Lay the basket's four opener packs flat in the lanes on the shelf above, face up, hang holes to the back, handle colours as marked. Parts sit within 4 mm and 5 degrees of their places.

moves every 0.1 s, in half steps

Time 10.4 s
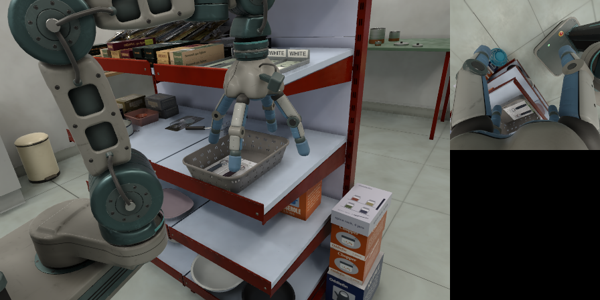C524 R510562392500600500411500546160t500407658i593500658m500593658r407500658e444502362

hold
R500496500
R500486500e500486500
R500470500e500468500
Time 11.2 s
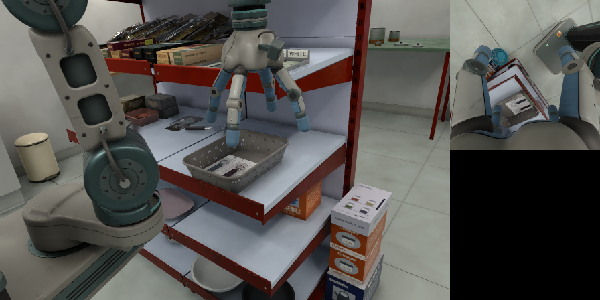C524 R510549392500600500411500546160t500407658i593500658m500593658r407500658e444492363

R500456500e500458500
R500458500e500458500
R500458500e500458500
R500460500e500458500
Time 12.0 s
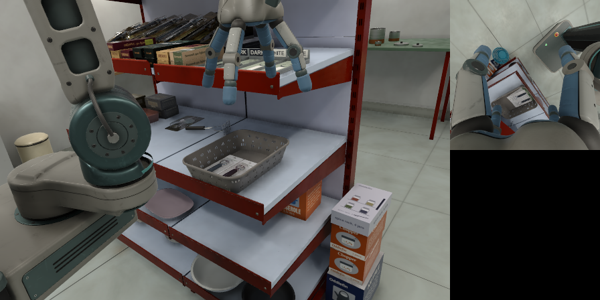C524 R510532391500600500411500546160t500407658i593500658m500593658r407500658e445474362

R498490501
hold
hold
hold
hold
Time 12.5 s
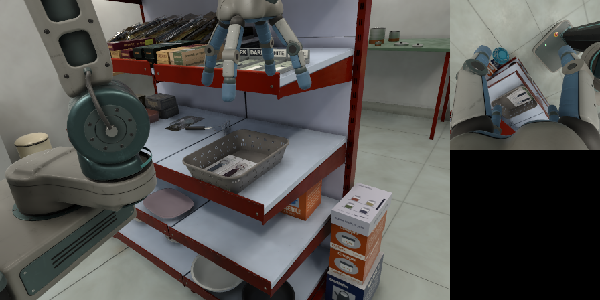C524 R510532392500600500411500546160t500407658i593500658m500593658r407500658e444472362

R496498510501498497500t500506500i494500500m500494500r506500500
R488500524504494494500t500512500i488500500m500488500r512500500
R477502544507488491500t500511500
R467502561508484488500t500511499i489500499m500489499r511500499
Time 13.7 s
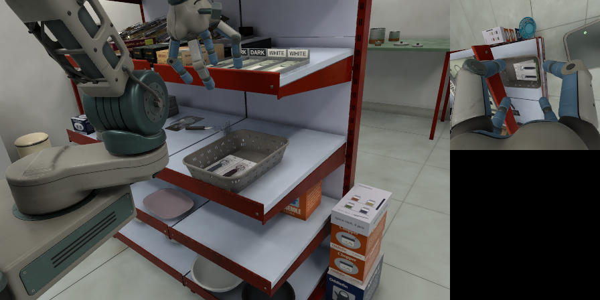C524 R489534434525594525403522513101t500439658i558500658m500558658r442500658e445482355

R456506583510478483500i511500499m500511499r489500499e557516524
R465504568509482485500e547508531
R476502548507488491500e529502525
R482502531504492494500
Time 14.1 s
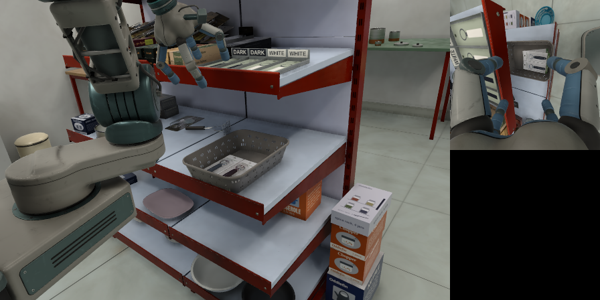C524 R480535452532587537406534500118t500432658i568500657m500568657r432500657e455484360

R491502515503496497500
hold
hold
hold
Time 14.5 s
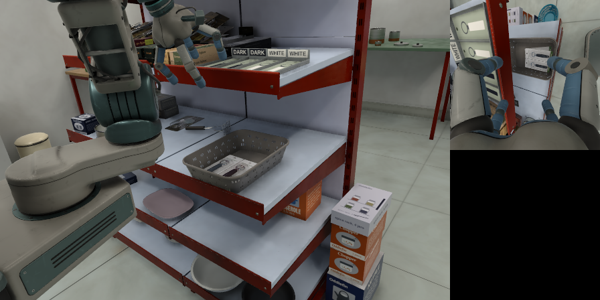C524 R479535454532586538407535499118t500432658i568500657m500568657r432500657e456484361

R497506508t500512500i488500500m500488500r512500500
R494516517
R488530529500498500500t500512500i488500500m500488500r512500500
R485544536500496500500t500512500i488500500m500488500r512500500
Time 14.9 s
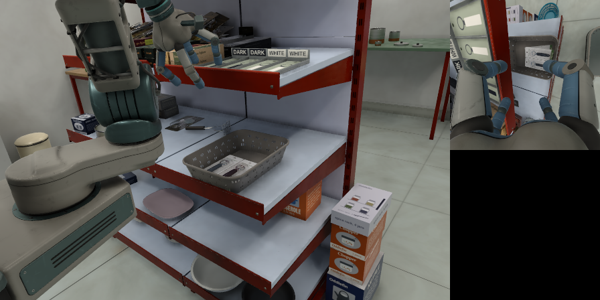C524 R478539458532587538407536498096t500443658i558500657m500558657r442500657e455482364

R481562538t500501500i498500500m500498500r502500500
R480576536501496502500t500508498i487500498m500487498r513500498e501468540
R480588530t500505500i495500500m500495500r505500500e513460549
R484596519500496500500t500505500i495500500m500495500r505500500e511460560
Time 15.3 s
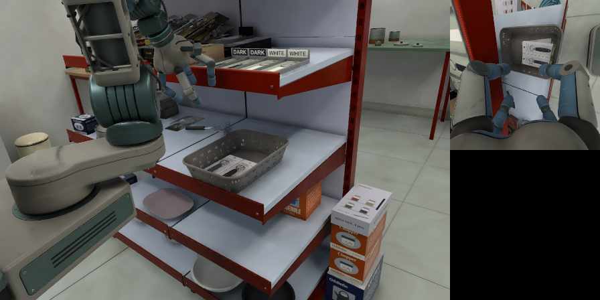C524 R474554465531587538407535496077t500452657i548500657m500548657r452500657e455476373

R486598519502494499500t500507499i489500498m500489498r511500498e501468571
R490598519t500517496i474500493m500474493r526500493e492478581
R501594523501496502500t500499501i501500501m500501501r499500501e490492593
R511590532501494502500t500494502i509500502m500509502r491500502e492508598
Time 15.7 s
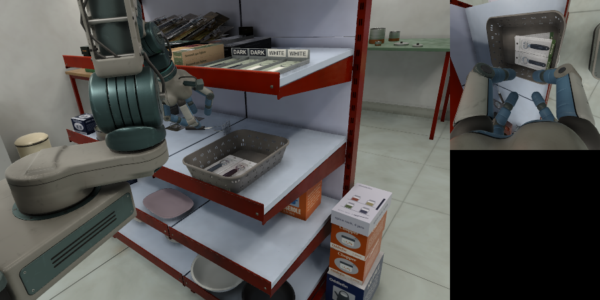C524 R472573469531587539407536494051t500463655i533500654m500533654r467500654e454471392

R520588539e499524598
R527586545500496500500e506540599
R530584546500496500500e511546597
R532582547502496499500
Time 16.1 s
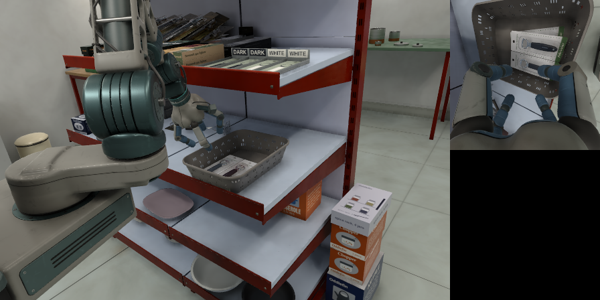C524 R477592478529587540407535491073t500454658i546500657m500546657r454500657e454478414

R528572543502496499500
R524558533502496499500
R516540524
R511526517
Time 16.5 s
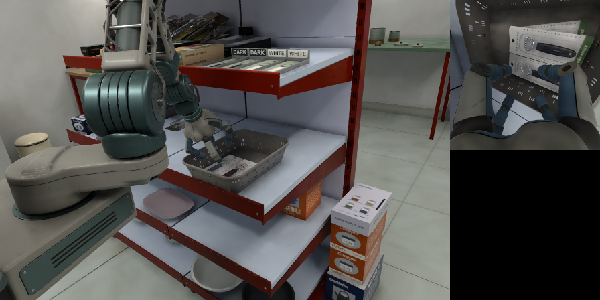C524 R482607487528587541407535488074t500454658i547500657m500546657r453500657e458487428

R506512509
hold
hold
R505516502502498499500
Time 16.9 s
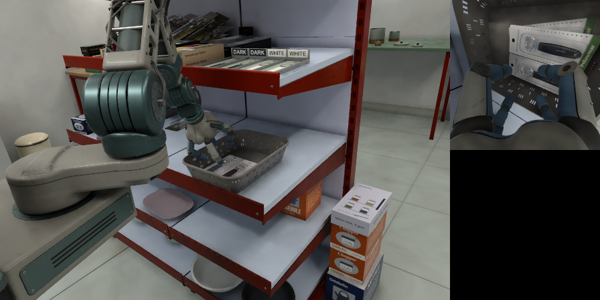C524 R483609488528587541407535489074t500454658i547500657m500546657r453500657e458488429

R509532505502496499500
R507534506
R503528503t500506500i495500500m500495500r505500500
R500520500t500513500i489500500m500488500r512500500
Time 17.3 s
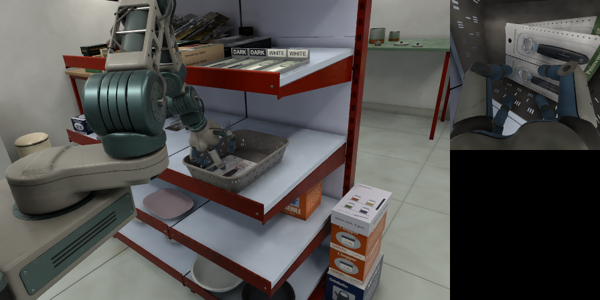C524 R484615489527586542408536487072t500455658i546500657m500546657r454500657e460493434

R500512500t500513500i488500500
R499506498t500511499i489500500r512500500
R499504498t500506500i501500500m500503500r505500500
R499506498m500504500r505500500
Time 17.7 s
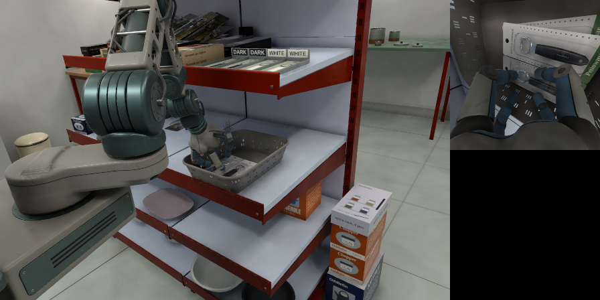C524 R484617489527586542407536487051t500469657i538500658m500539658r467500657e460494435

R498506496500498500500t500501500i496500499m500496499r501500500
R498506494t500503498i490500498m500491498r506500498
R498508494t500506497i485500496m500486496r510500496
R496508495t500507497i484500496m500484496r511500496
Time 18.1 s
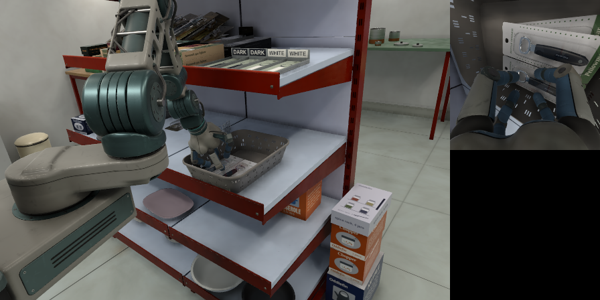C524 R484617488527586543408536487048t500472657i538500657m500538657r471500656e460494435

R496508495i485500495r508500497
R498506494t500502499
R498504494
R498498496
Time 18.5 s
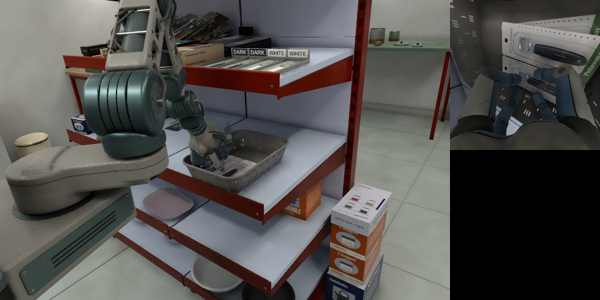C524 R484617488527586543408536487041t500477654i537500657m500537657r480500653e459494435

R498488496
R499470498
R499454498
R497442499
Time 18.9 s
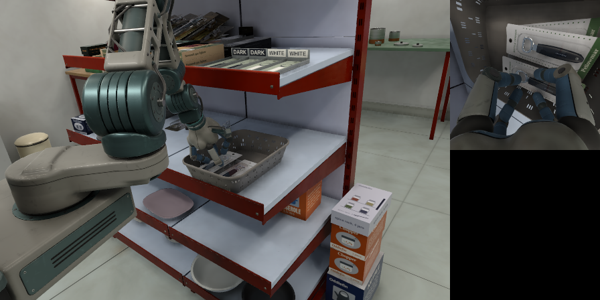C524 R484611488527586543408536487041t500477654i537500657m500537657r480500653e459490431

R497438497
R496448495498500501500
R495464493
R497482497
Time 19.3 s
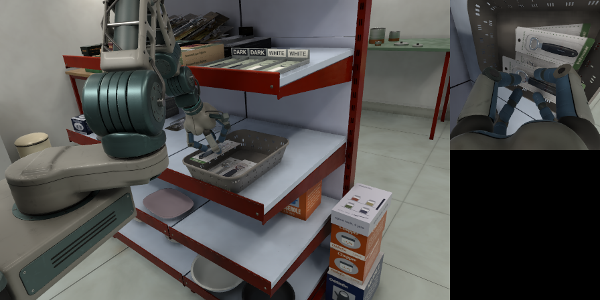C524 R483600486527587542407535486041t500477654i537500657m500537658r480500653e458483422

hold
hold
R500500500
hold
R496492495
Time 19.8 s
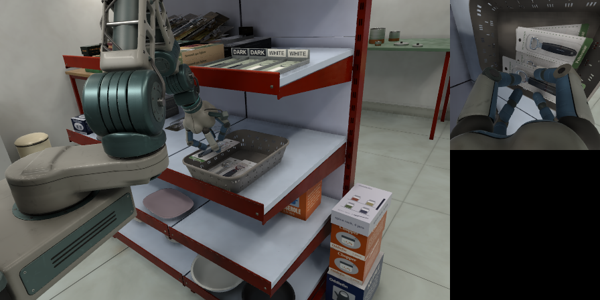C524 R482599486527587542407535486041t500477654i537500657m500537658r480500653e458482421

R489482489
R478466477
R469452465
R459438456
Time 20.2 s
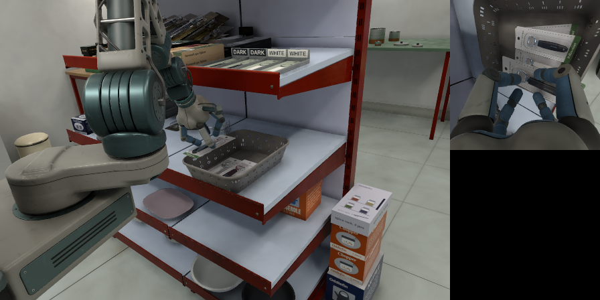C524 R479594483527587542407535486041t500477654i537500657m500537658r480500653e455477413

R453426452e486468398
R453418452e490480385
R453414454500498500500e497484387
R457406459
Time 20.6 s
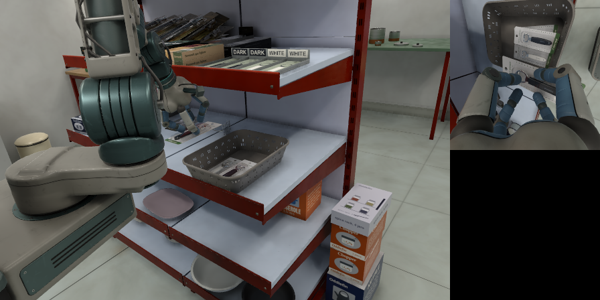C524 R468575471527586543408536486041t500477654i537500657m500537658r480500653e453472390

R462406470
R470402480m500485495
R476396484
R484394493
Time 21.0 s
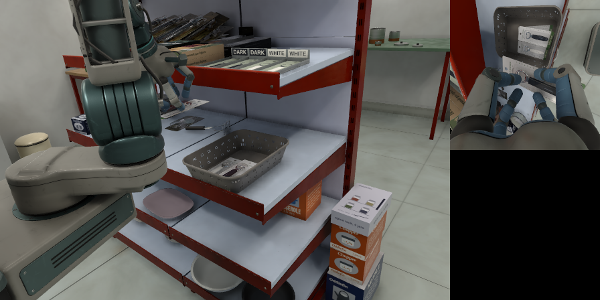C524 R462557466527586543408536486041t500477654i537500657m500537657r480500653e457471374

R491394504499498503500
R502400516
R514410529
R530432546
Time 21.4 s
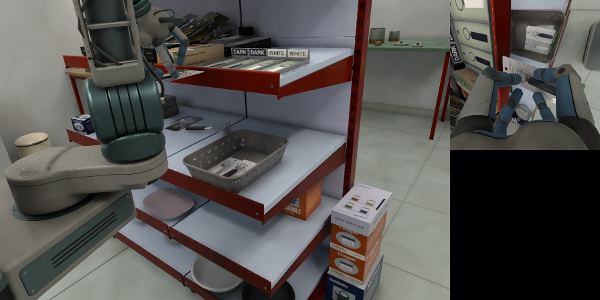C524 R461535467525587543407534485041t500477654i537500657m500537657r480500653e458472373

R545454562
R558476574
R564492582
R567504585502498499500
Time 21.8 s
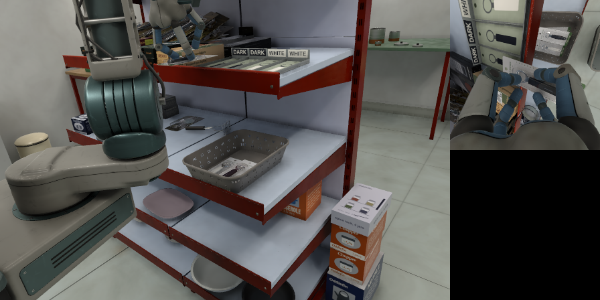C524 R473526483525587542407534484041t500477654i537500657m500537657r480500653e455471386

R568508587
R564510582
R559512575
R549512562
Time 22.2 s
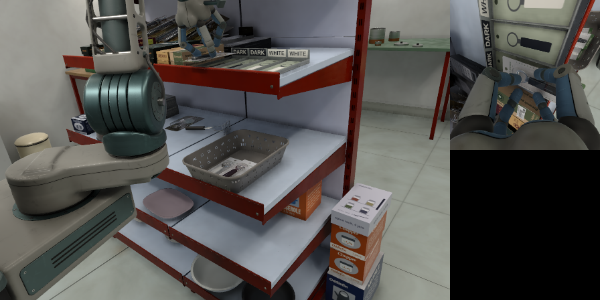C524 R486528501524587542407534483041t500477654i537500657m500537657r480500653e456473403

R537512548
R523510530
R513506516
R505502507
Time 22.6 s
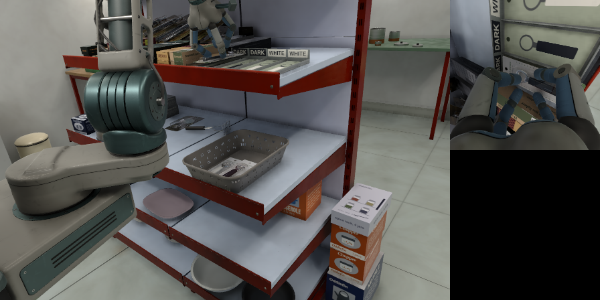C524 R492531508524587543407534484041t500477654i537500657m500537657r480500653e458475411

hold
hold
hold
R505508507502500499500
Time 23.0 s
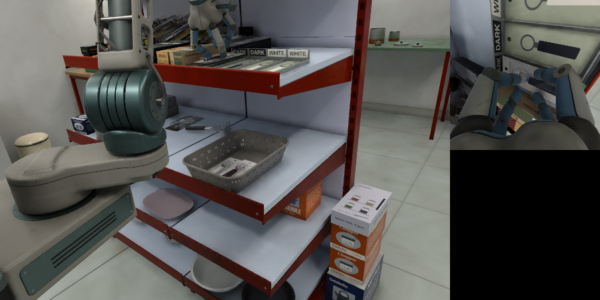C524 R492531508525587543407534484041t500477654i537500657m500537657r480500653e458475411

R507516512504500500500
R506516509
R503512503
R500510500
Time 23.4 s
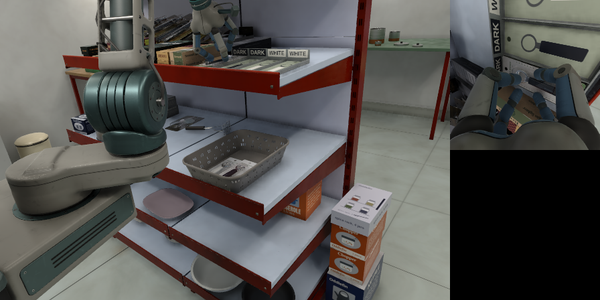C524 R494534510524586545407534484041t500477654i537500657m500537657r480500653e459476411

R500512500
R500510500
hold
R500502500
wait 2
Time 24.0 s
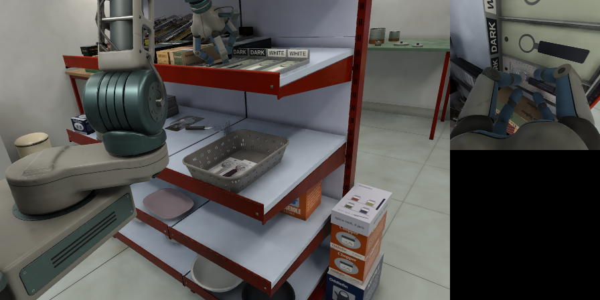C524 R494536510524586545407534485041t500477654i536500657m500537657r480500653e459476411

R501500502t500498501i487500497m500487496r498500501
R501498502t500491502i495500499m500494498r490500503
R502494504t500483503i503500500m500502499r481500504
R501490502t500487503i502500500m500501500r484500504
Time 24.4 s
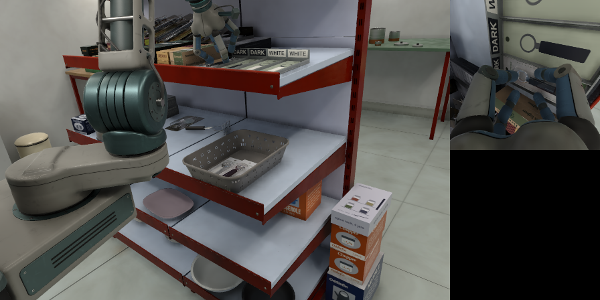C524 R494535511524586545407534484055t500466657i539500657m500540657r469500656e459476412

R499488498t500484501i510500500m500509500r481500502
R495484493i510500500m500509500
R488480481500502500500t500493500i507500500m500507500
R479478465i502500500m500502500
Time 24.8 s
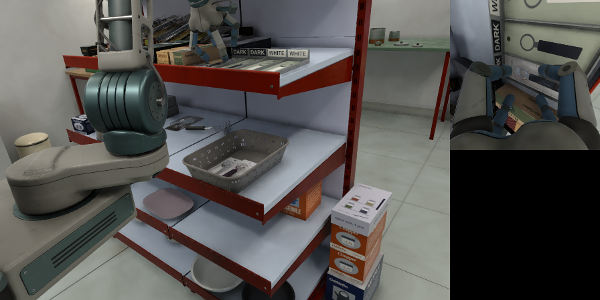C524 R492531508525586545407534485075t500454657i548500658m500547657r454500657e459475410

R469480446499504498500
R461484430500504500500
R453490417498504501500
R451498412498506501500
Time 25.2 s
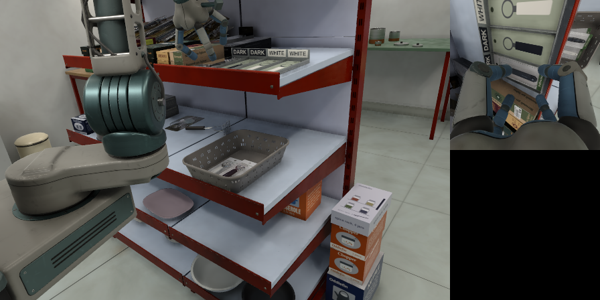C524 R484528494526586545407535488075t500453657i547500658m500547657r453500657e455472395

R456514412498506501500
R461528414498504501500
R468546422498504501500
R476562430498504501500
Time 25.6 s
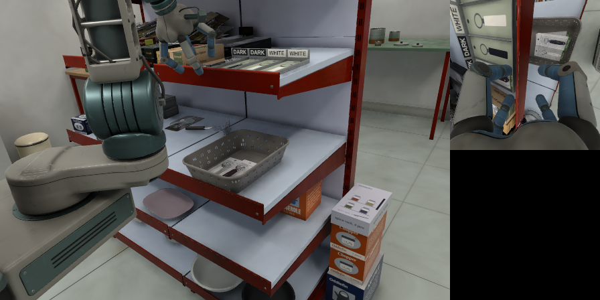C524 R475536474528585544407535492075t500453657i547500658m500547657r453500657e455471378

R487578441496504502500e499498460
R498586451496506502500
R506594461
R512598476498504501500
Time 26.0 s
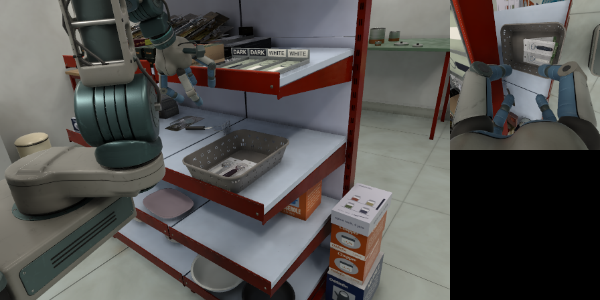C524 R475552465529586542406535494075t500453657i547500658m500547657r453500657e455471372

R520600481498504501500
R525598488500504500500
R528598499500506500500e496510564
R532596511
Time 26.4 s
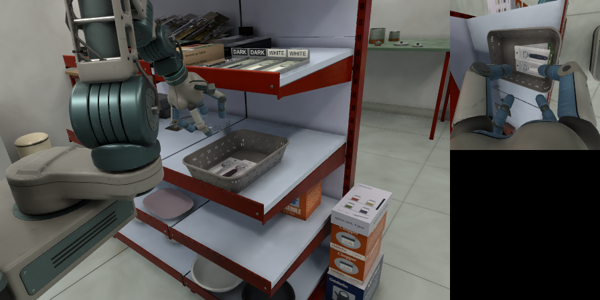C524 R481577463531586539406535498075t500453657i547500658m500547657r453500657e454472383

R537592522500504500500
R542588535501504502500
R544588540500504500500
R546584539500506500500
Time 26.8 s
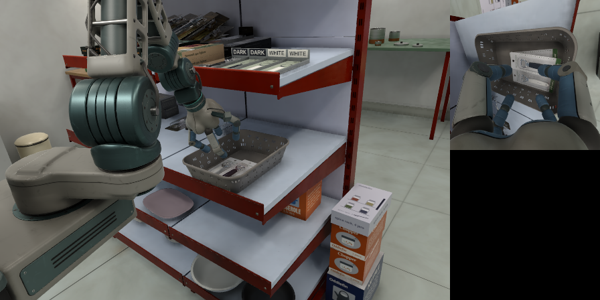C524 R490596470532587538406534501075t500453657i547500658m500547657r453500657e458479404

R540574535
R534562531502502499500
R524544523501502497500
R515528516
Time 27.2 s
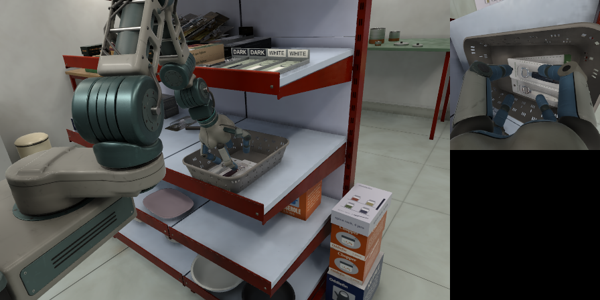C524 R496608475533587537406534503075t500453657i547500658m500547657r453500657e463488419

R507512508
hold
hold
R501500502
hold
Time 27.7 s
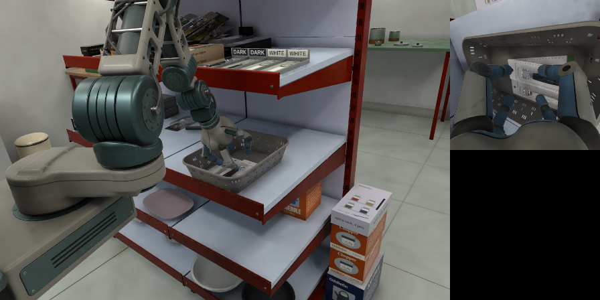C524 R497609476533587537406535503075t500453657i547500658m500547657r453500657e464489420

R501508502
R504520505500502500500
R507530506
R504530505
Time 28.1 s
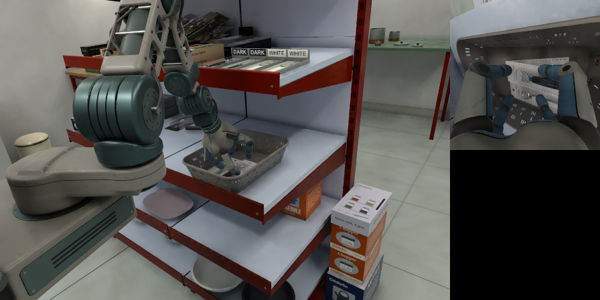C524 R498614477533587537406535504075t500453657i547500658m500547657r453500657e465492424

R501524502t500512500i488500500m500488500r512500500
R500516500
R499508498t500512500i488500500m500488500r512500500
Rt500501500i499500500m500499500r501500500
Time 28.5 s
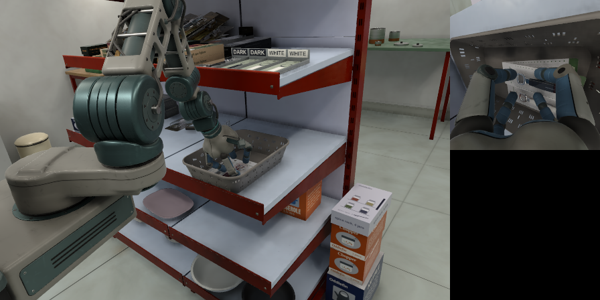C524 R498617477533587537406535504054t500466658i538500658m500538658r465500657e465495426

R499504498t500501499i495500498m500495498r502500499
R497506497t500503498i490500496m500490496r506500497
R496506495t500507497i487500495m500486495r511500496
R496506495
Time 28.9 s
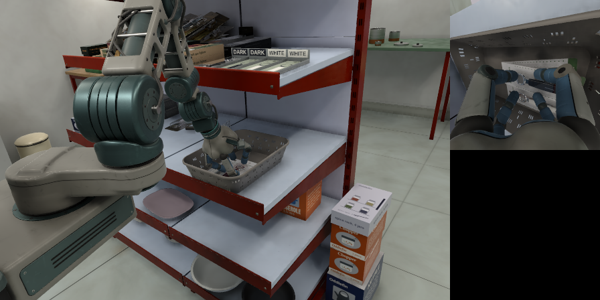C524 R497617477534586537406535504048t500470655i536500657m500537657r471500655e465495426

R496506495498500501500t500503499
R496506495r502500499
R496506495
R498504494
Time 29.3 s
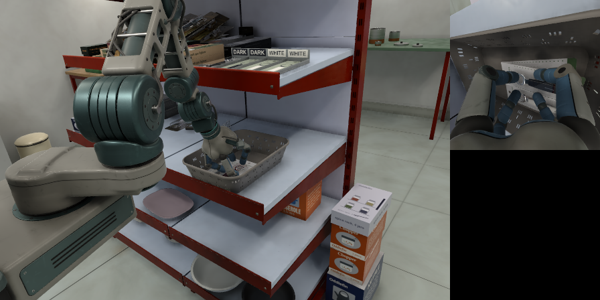C524 R497617476533587537406535504047t500471655i536500656m500537657r475500653e465495426

R498500496
R498492496
R498478496
R499462498
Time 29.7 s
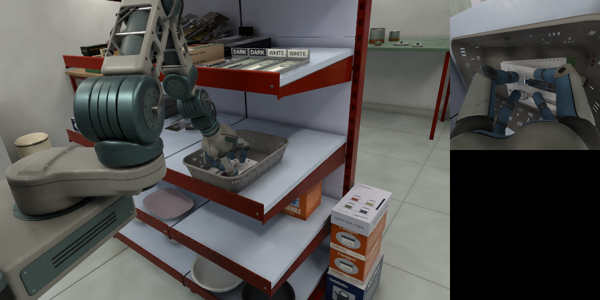C524 R497615476533587537406534504047t500471655i536500656m500537657r475500653e465493425

R499448498
R499438498e491464452
R496442495499500498500e487470451
R493456494e487476469
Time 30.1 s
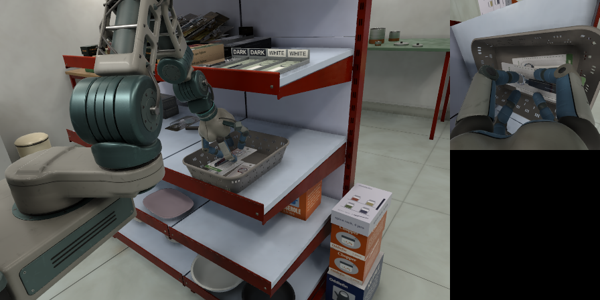C524 R496603475534587537406535504047t500471655i536500656m500537657r475500653e462486415

R494474496
hold
hold
hold
hold
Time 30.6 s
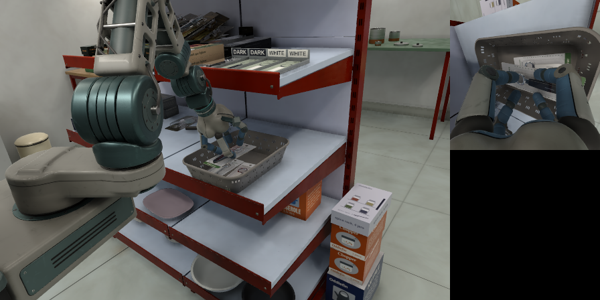C524 R496600475534587536406535503047t500471655i536500656m500537657r475500653e462483413

R493490494
R486478486
R477462475
R469448465
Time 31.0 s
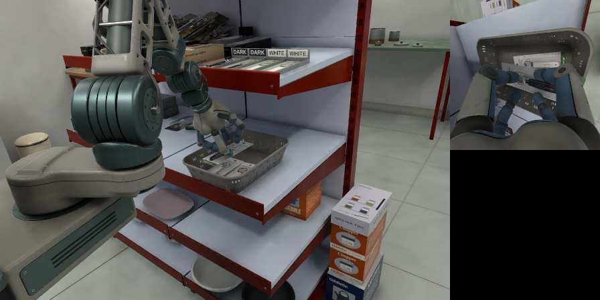C524 R493595472534587537406535503047t500471655i536500656m500537657r475500653e459480408

R459434456
R453424452500498500500
R454416452
R456412455e484482386
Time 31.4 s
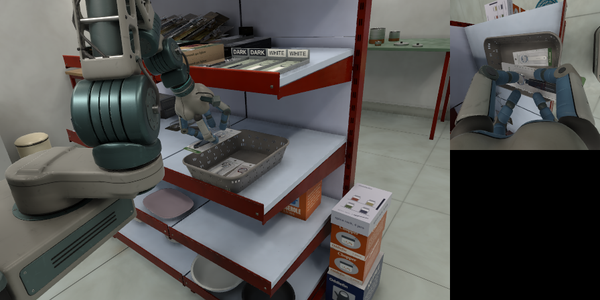C524 R484582463534586537407536503047t500471655i536500656m500537657r475500653e454472387

R462408464499498503500e489490394
R466402469
R473400481
R480398487
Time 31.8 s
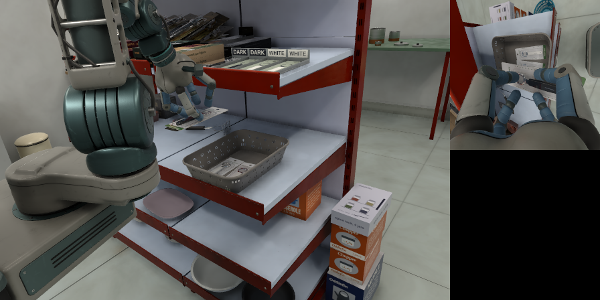C524 R476559455533587538406535502047t500471655i536500656m500537657r475500653e454471367

R487394494500498500500
R495394504
R508402519
R518416534
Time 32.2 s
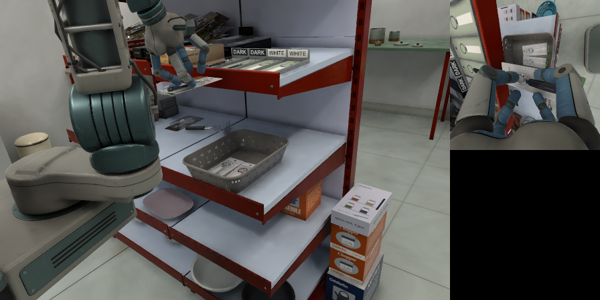C524 R475536455532587538406534501047t500471655i536500656m500537657r475500653e456472361

R534438551
R548458565500498500500
R559480575
R565496581
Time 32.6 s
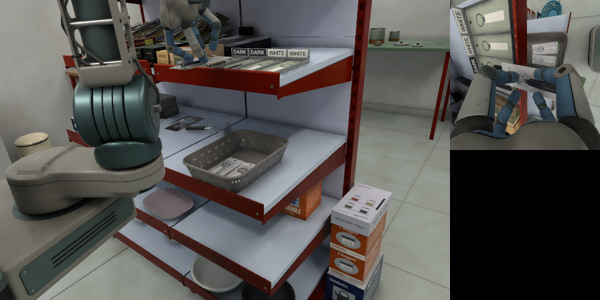C524 R484527468531587538406534500047t500471655i536500656m500537657r475500653e455471374

R568506587
R568508587
R563510580502498499500
R557512572
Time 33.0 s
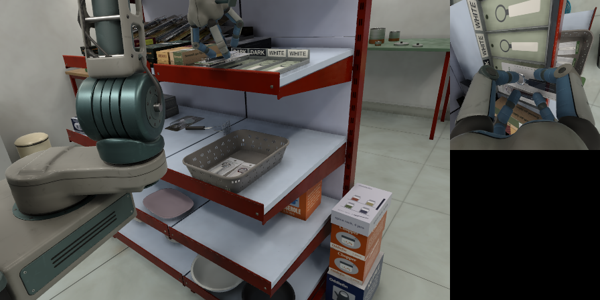C524 R498528486531587538406534499047t500471655i536500656m500537657r475500653e458472393

R547512558
R535512544
R519510527
R510506513
